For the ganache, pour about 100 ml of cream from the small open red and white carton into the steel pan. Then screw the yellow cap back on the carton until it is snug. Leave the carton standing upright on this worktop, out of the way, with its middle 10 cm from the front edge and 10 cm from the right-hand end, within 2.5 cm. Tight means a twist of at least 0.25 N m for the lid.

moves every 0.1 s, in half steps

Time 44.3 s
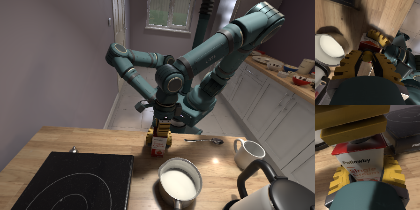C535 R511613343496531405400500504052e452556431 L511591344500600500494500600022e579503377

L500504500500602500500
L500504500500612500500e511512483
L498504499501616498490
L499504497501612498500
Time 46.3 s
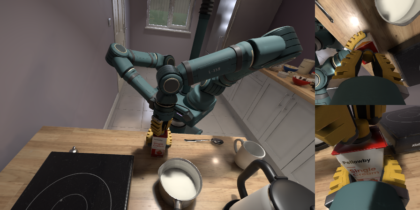C535 R511613343496531405400500504052e452556431 L511591344500600500428500431020e590517361

L500504500500574500500
L500504500500558500500
L500504500500544500500
L500504500500534500500
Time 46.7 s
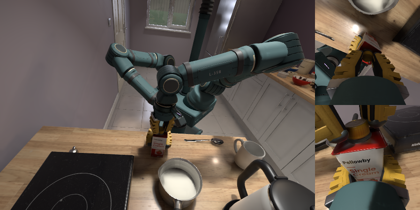C535 R511613343495531405400500505052e452556430 L511591344500600500406500466021e592520358

L500502500500524500500
L499502502500516500500
hold
hold
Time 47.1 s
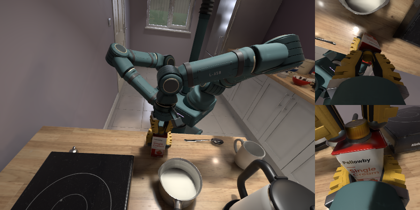C535 R511613343495531405400500505052e452556430 L511591344500600500403500477020e592520358

hold
L500502500500502500529
hold
hold
